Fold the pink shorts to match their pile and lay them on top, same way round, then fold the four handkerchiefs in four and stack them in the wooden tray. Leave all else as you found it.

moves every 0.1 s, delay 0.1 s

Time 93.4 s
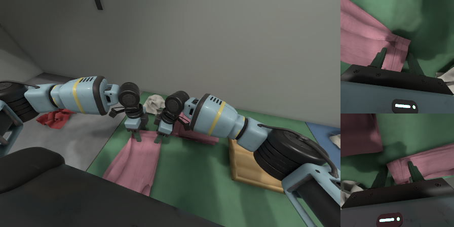C548 R483616319460591491492487401056e566565277 L466617320504599484514515598057e391551306 E517549

hold
hold
L499500501
L497500501
L494500501
L493500501
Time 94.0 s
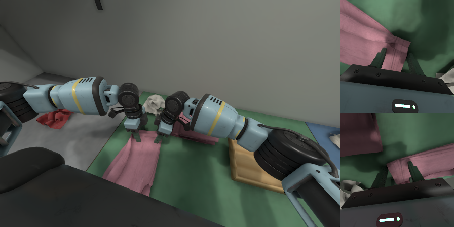C548 R483616319460591491492487401056e567565277 L465617320504599484514515598057e390551306 E517549

L493500501
L493500501
L493500502
L493500502
L494501501
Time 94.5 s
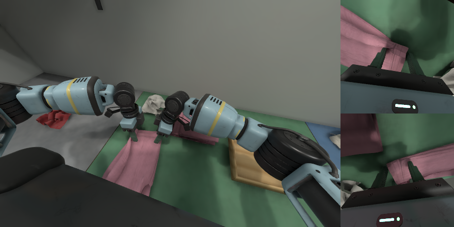C548 R483616319460591491492487401056e567565277 L461617321504599484514515598057e387551304 E517549

L496501501
L498500501
hold
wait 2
L503501500
L507501499
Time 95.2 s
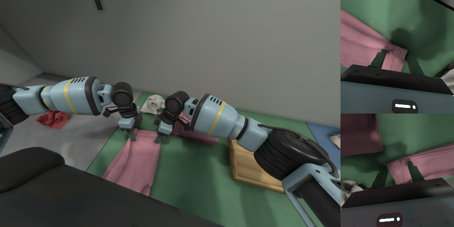C548 R483616319460591491492487401056e567565277 L460617321504599484514515598057e386551303 E517549

L510500498
L510500499
L508501499
L505501499
L503502500
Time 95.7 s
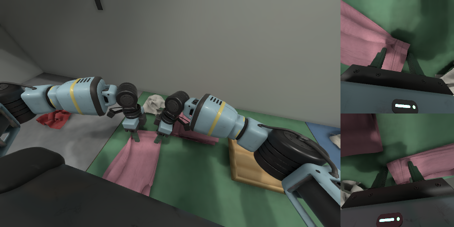C548 R483616319460591491492487401056e567565277 L464617320504599484514515598057e389551305 E517549

L501503501
hold
hold
L500503500
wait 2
R500504499499500500494 L499503499500500500493
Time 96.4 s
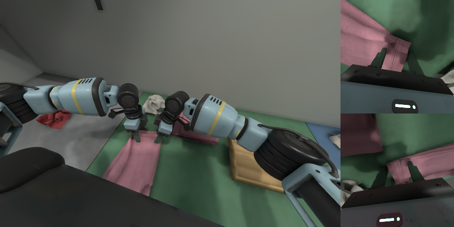C548 R483616319460591491492487401056e567565277 L465618320504599485514515598057e390552306 E517549

R500504497499500500489 L499503498499500500488
R499503495 L499502496
R499502493498500500491 L499502495499501500492
R499502493 L499502494
R499502494499499500495 L499501495499500500495
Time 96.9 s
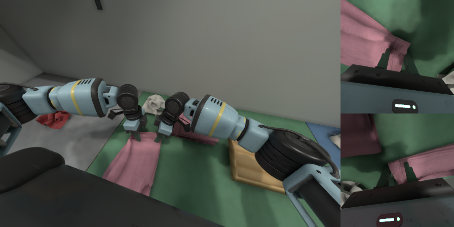C548 R483616317459591491492487401037e567565276 L465618319504599485515514598038e389552305 E517549

R499502495 L499501496
R499501495499500500494 L499501496500500500493
R499501495 L499501496
R500501496499500500494 L499500497500500500495
R500501496 L499500497
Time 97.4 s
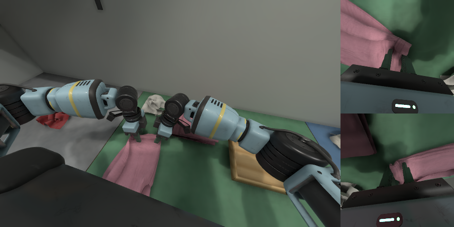C548 R482616315459591491492486401021e568566276 L465618317504599485515515598022e389552305 E517549

R500501497500500499494 L499500497500500500494
R500500497 L499500497e499496500
R500501497 L500501497
R501501498500500500500
L500501499
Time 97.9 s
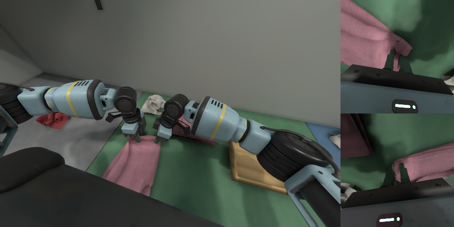C548 R482616313460591490492486401015e569566276 L464618315504599485515515598016e388551304 E517549

hold
R500501500500500500492 L500501500500500500492
R500501500500500500492 L500501500500500500492
L500501500500500500493
L499502500499500500495
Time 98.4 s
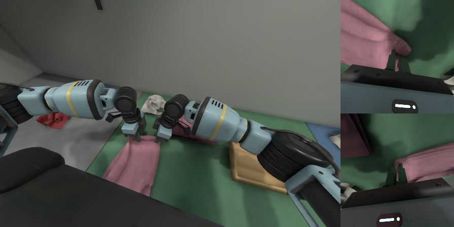C548 R482616313459591491492486401007e569566276 L465618315504599485515514598010e388551304 E517549

L499502500499500500495
hold
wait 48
R501495500 L499496500
R501489500 L499490500
R501482501e502487504 L500483500
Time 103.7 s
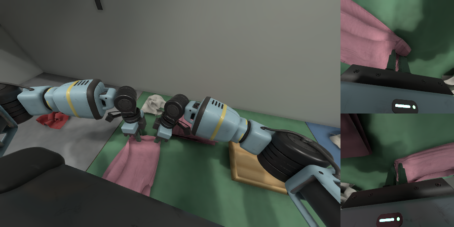C548 R482615313459591490492486401007e569566276 L464617315504599484515515598008e388551304 E517549

R500477501 L500478500501500500500
R500474501 L500474501
R500473501501500500500 L500473501501500500500
R501472502 L500472502
R501472502501500500500 L500472502501500500500
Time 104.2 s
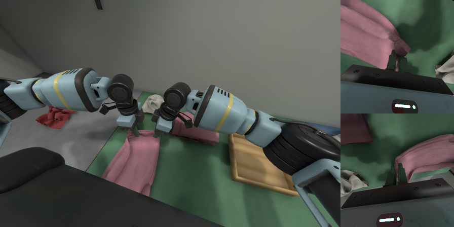C548 R482603313460591491492487401007e570559278 L465605315505599485515514598008e387546304 E517549

R501472503501500500500 L501472503e500486501
R501472503501500499500 L501473503501500500500
R501472504501500499500 L501473504
R501473504501500500500e500482502 L501473504501500500500
R501474504501500500500 L501475504
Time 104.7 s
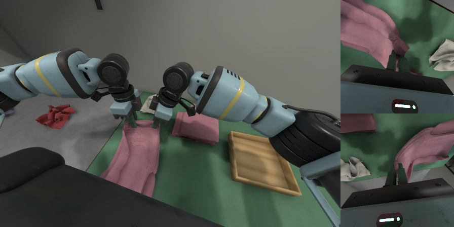C548 R483588315460592493492489401007e570551279 L465590317505599487515512598008e387540305 E517549

R501477504501500500500 L501477504501500501500
R501482503501500500500 L501482503501500501500
R501487503 L501487503501500500500
R500493502 L500493501
hold
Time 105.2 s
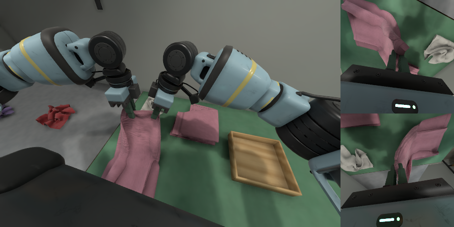C548 R483577317460592495492491401007e569544280 L465578319504599489515510598008e388536305 E517549

L500500500
hold
hold
R501494500501500500500 L501494501
R501487501 L501487502501501500500
R502480501501501500500 L502480502502501500500
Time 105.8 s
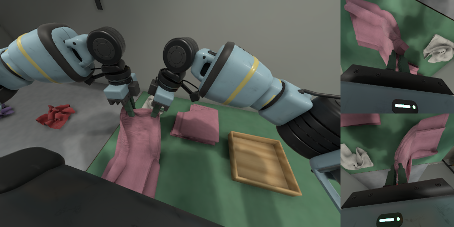C548 R483574317460592496492492401007e569543280 L466576319505599489515510598008e389535305 E517549

R503476501502501499500e499494500 L503476501502501500500e503487501
R504472501502501499500e501481499 L503473502502501500500e505485500
R504470501502502500500e502476499 L504471502502501500500e506486502
R504469502502502500500e502479498 L504470502502502499500e507487502
R504471501502501500500e500483498 L505471502502502500500e507488502
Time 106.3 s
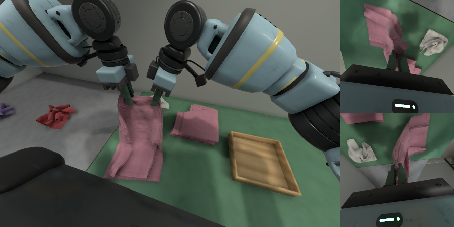C548 R485561318461592500489495401007e570535280 L467562320505600493517506598008e391529306 E517549

R504471501502501500500e500482498 L505470503502501500500e508486502
R505470501502502500500 L505470502502501500500e508484501
R505470501502503499500 L506470502501503500500e508479499
R506470500501503499500 L506471502501504500500e509476498
R506470500501503500500 L506471502501504500500
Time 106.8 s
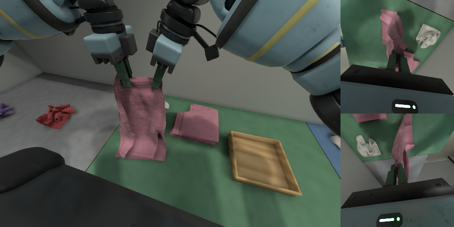C548 R488544318462592504486499401007e570525278 L470546321505600496521503598008e396520307 E517549

R506471500501504500500 L507471502501503499500
R507471500501504500500 L507471502501503500500
R507471500501504500500 L507471502501504500500
R507473499501503500500 L508474502501504500500
R506477499501503500500 L507477501501503500500
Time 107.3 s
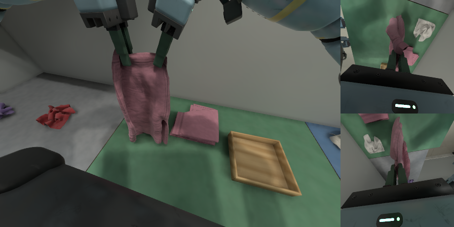C548 R491529318462592508479500402007e569516276 L474530322506600497527501596008e403511307 E517549

R505481499500503500500 L505481501501502500500
R504485499500502500500 L504485501501502500500
R502493500
L501498500
R500500500 Le499497498
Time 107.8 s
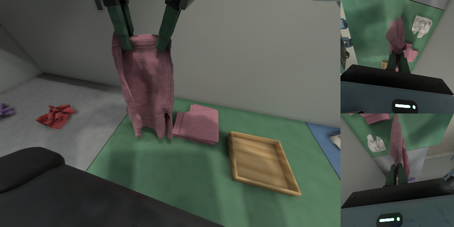C548 R494521318463592510476501403006e569511275 L476523323505600499531500595008e408507307 E517549

hold
hold
hold
hold
hold
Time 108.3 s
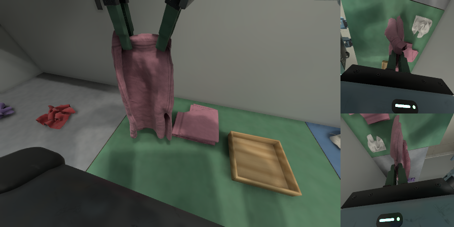C548 R493521317463592510476501403006e569511275 L476523322506600499531500595008e407506307 E517549

hold
hold
hold
hold
hold
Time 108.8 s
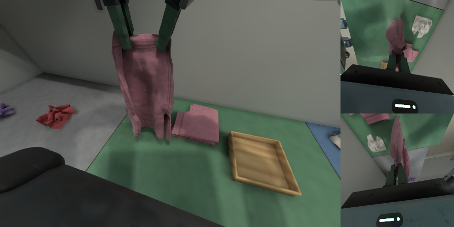C548 R493521317463592510476501403006e569511275 L476523322505600499531500595008e407506307 E517549

hold
hold
hold
hold
hold
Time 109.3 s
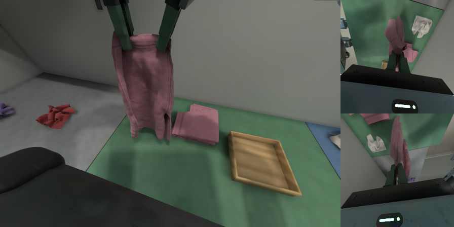C548 R493521317463592510476501403006e569511275 L476523322505600499531500595008e407506307 E517549

hold
hold
hold
hold
hold
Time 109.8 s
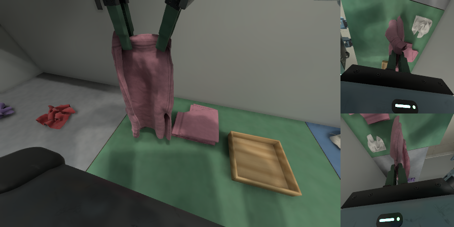C548 R493521317463592510476501403006e569511275 L476523322505600499531500595008e407506307 E517549

hold
hold
hold
hold
hold
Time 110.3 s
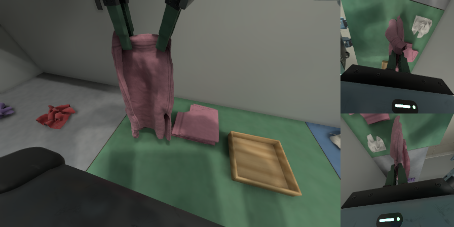C548 R493521317463592510476501403006e569511275 L476523322505600499531500595008e407506307 E517549

hold
hold
hold
hold
hold
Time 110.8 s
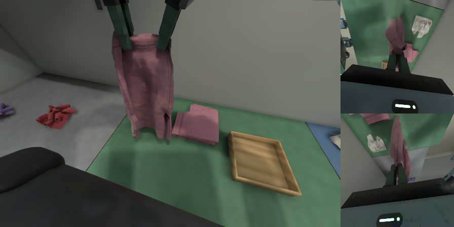C548 R493521317463592510476501403006e569511275 L476523322505600499531500595008e407506307 E517549

hold
hold
hold
hold
hold
hold
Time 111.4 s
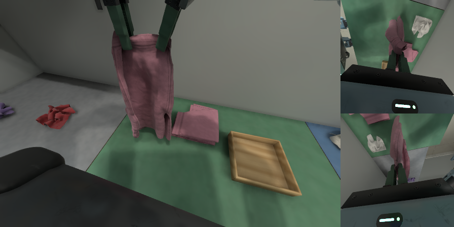C548 R493521317463592510476501403006e569511275 L476523322505600499531500595008e407506307 E517549

hold
hold
hold
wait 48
R502499500500502500500 L502499500500502500500
R505499499500505500500 L505499501500504499500e503495499
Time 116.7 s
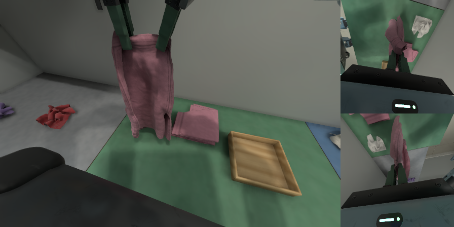C548 R494521317463592510476501403006e569511275 L476523322506600499531500595008e407506307 E517549

R508498498499507501500 L509498501501507499500e505492498
R510498498499508501500 L511497501501508499500e507492498
R511498497499508501500e512497496 L512497501501509499500
R511498497498509501500e513496495 L512497502501509499500
R511498498498510501500 L512498503502510499500
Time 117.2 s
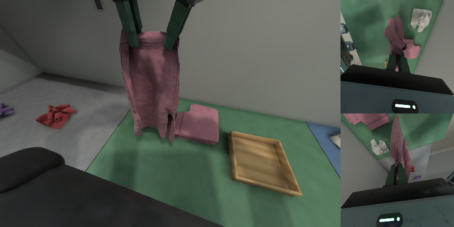C548 R498520316463592514463499407006e573510273 L482521323507600499544498590008e410503306 E517549

R510498498499510501500 L512498503502510499500
R510498498499509501500 L512498503502510499500
R510498498498509501500 L512498503501510499500
R508498498498510501500 L511498504501509499500
R507498499499510501500 L511498505502509499500
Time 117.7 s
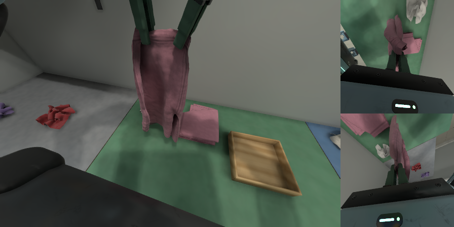C548 R504519315464592518447496416006e579509271 L488521325509600500559495580008e416503308 E517549

R507499499499510501500 L510499505502510499500
R506499499499510501500 L510499504501510500500
R505499500498509501500 L510499505501509500500
R504499500498509501500 L509499506502509499500
R503500501499510501500 L509500506502510498500
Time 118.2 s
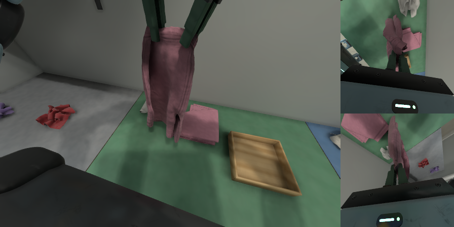C548 R507518315466592522432492427006e582508270 L494520327510599501573492568008e422503309 E517549

R502500502500510502500 L509500506501510498500
R502500503499510502500 L509499506501510499500
R503500503499509502500 L509500507501510499500e508500501
R503500504500509501500 L508500508501509499500e507499500
R503500505500510501500 L508500508501509498500e508499501
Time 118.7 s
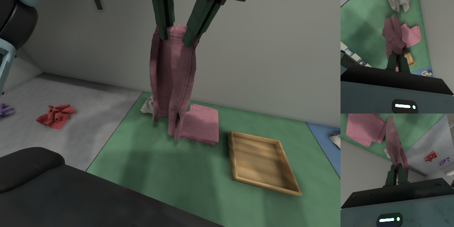C548 R508518316468591527420489440006e584508269 L499520331513599501584488553008e426504310 E517549

R503500506499510502500 L508500508501510498500e506496499
R503500507499510502500 L508500509501510498500e506494498
R503500507500510502500 L508500510501509499500e509496499
R503500507500509502500 L508500509501509499500e510501501
R504500507500509501500 L508500509501510498500e510502502
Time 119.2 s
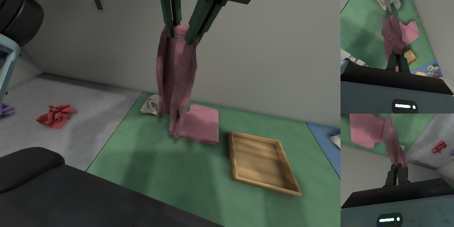C548 R510519320470590532411486456006e584507268 L503520336516599500592485537008e430503310 E517549

R503500507499510501500 L508500510500510498500e511501501
R502500507499510502500 L507500509501510499500
R503501507500510502500 L506501509501509499500
R503501507500510501500 L507500509501509498500
R503500506500510501500 L507500508501510499500
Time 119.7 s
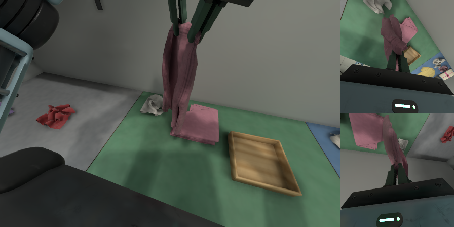C548 R511519324474590536405483474006e584506268 L507521341519598498596482520008e436504311 E517549

R502500507500510501500e497495499 L505500508500510500500
R501501507500509500500e496495499 L505501508500510500500
R500501507500509500500e494495500 L505501508500509500500
R500501507500510500500e493494500 L505502508500509500500
R499501508500510500500 L505502508500510500500
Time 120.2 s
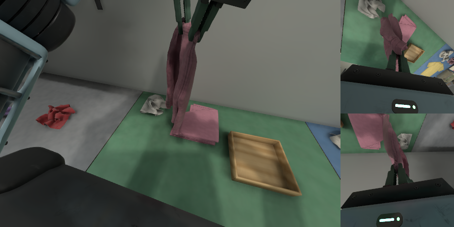C548 R512519327480590540402482491006e582504268 L510521345519598494598481502008e443504310 E517549

R498502508500510500500 L505501508500510500500
R498502508500510500500 L505501508500510500500
R498501508500510500500 L504502507501509500500
R498501508501509500500 L504502507501509500500
R498501507501508500500 L504501507500508500500
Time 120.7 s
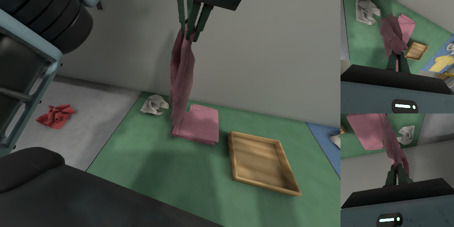C548 R511520332488590542402482510006e577502269 L513522350518598491597481484008e451505309 E517549

R498501506500506500500 L503501505500506500500
R499501504500505500500 L501500503500505500500
L500500502
hold
R500500500
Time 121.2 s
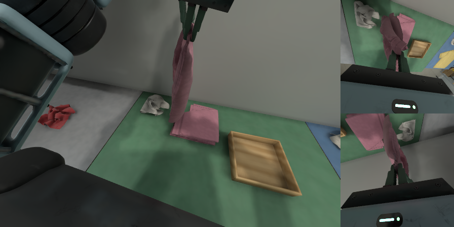C548 R510521334492590544403483518006e574501269 L514523352517598489595481475008e458504307 E517549

hold
hold
hold
hold
hold
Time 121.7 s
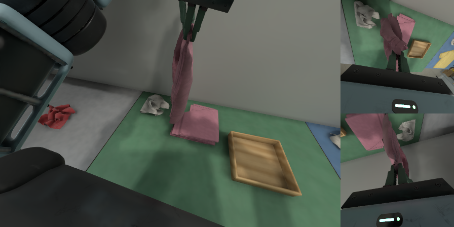C548 R510521334492590544403482518006e574501269 L514523352517598489595481475008e458504307 E517549

hold
hold
hold
hold
hold
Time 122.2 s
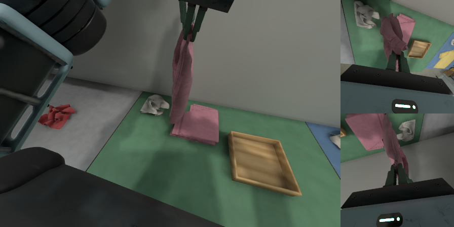C548 R510521334492590544403482518006e574501269 L514523352517598489595481475008e458504307 E517549

hold
hold
hold
hold
hold
hold
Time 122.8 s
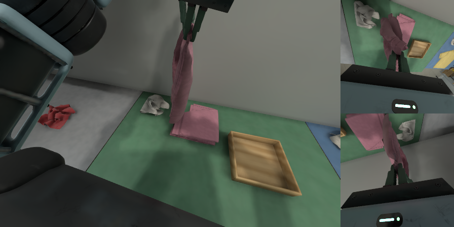C548 R510521334492590544403482518006e574501269 L514523352517598489595481475008e458504307 E517549

hold
hold
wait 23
R503502499 L503502498
R506504497 L506504497
R508507496 L509506496
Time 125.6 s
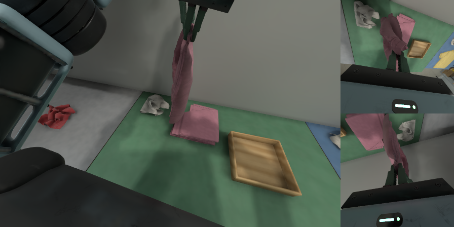C548 R511521334492590544403483518006e574502269 L514523351517598489595481475008e458505307 E517549

R510508495 L510508495
R511510494 L511510495
R512511494 L512510495
R512511494499500500500 L513511494
R513511494 L512511493
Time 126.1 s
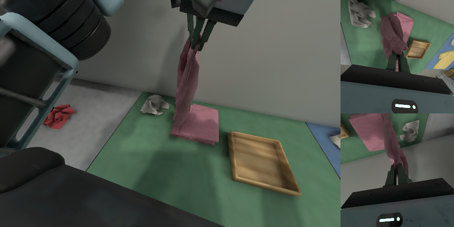C548 R516526331492589544403482518006e582505268 L520528349517598489595481475008e459507308 E517549

R512511494499500499500 L512511494
R512512494 L512511495500500499500
R512512494e513503495 L512511494e500502501
R512512494500500499500 L511511495500500499500e499503501
R511511494 L511511494500500499500
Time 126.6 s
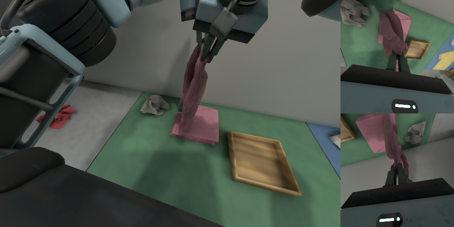C548 R523532328493590543403483518006e589508266 L527534346518598489595480475008e459510309 E517549

R511512494499500499500 L512512494499500498500
R512512495 L512512495
R512512495500500499500 L511512495
R511512494500500499500 L511512494500500499500
R511512494499500499500 L511512495
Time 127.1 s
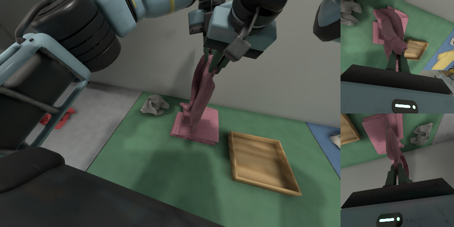C548 R529539325494590543403485518006e596511264 L533540343520597489594478475008e460514310 E517549

R510512495499500499500 L510511496
R509511496 L509510496500500499500
R507508496500500499500 L507508496
R505506497 L505506497
hold
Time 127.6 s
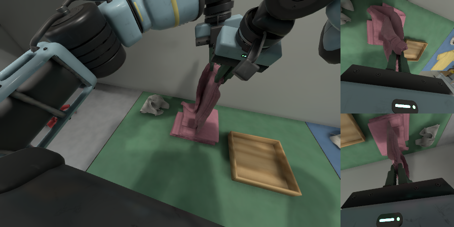C548 R534545323496590542402487518006e601515262 L538546340521597489594476475008e462518311 E517549

L501501500
hold
hold
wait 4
R503500499500501499500 L503500499500501499500
R506500498500502499500 L507500497499502499500
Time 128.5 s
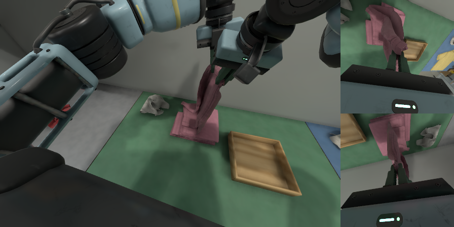C548 R535546322496590542402487518006e602515262 L539547340522597489594476475008e462518311 E517549

R509500496499504498500 L511500496499503499500
R512500495499504498500 L513500495499504498500
R512500495499504498500 L514500494499504497500
R512500495499505497500 L515500495499504497500
R512500495499505497500 L515499495500504497500
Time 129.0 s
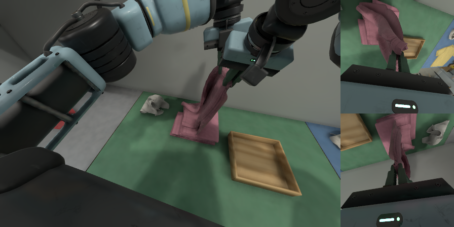C548 R540546320502591541404491525006e604515260 L545547337525596485591472470008e467519309 E517549

R513499495499504497500e504494494 L515499495500504497500
R513499495499504497500 L515500494499505498500
R511500495499504498500 L514500494499504498500
R509500496499503498500 L511499496500503498500
R506500498500502498500 L507500498500502498500
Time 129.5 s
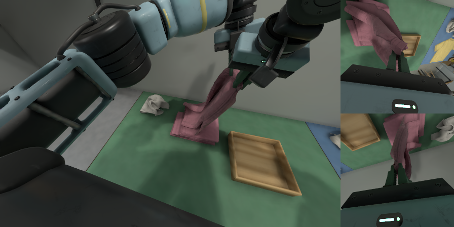C548 R547546318510591539405496532006e606513257 L553547334528594482587468463008e475519305 E517549

R503500499500502499500 L504500499
L501500499
hold
hold
hold
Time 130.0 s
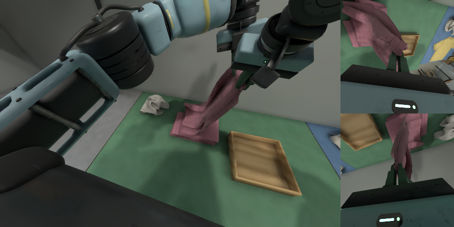C548 R548546317512591539406498534006e606512257 L554547334529594482586466462006e477519304 E517549

hold
L500500500500501500500
hold
hold
L500499500
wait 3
